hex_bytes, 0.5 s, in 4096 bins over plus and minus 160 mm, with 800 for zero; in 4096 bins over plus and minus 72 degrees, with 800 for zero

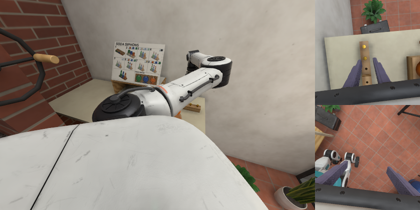R 257 235 -395, 0 100 0, 19 0 -98, 128. L 240 409 615, 15 99 -6, -27 -2 -96, 36. Base. Head 79 38. Camera 533, 0 62 78, 100 0 0

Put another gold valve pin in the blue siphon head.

80080080080080080000083779C9668058027E7B71800800800800800
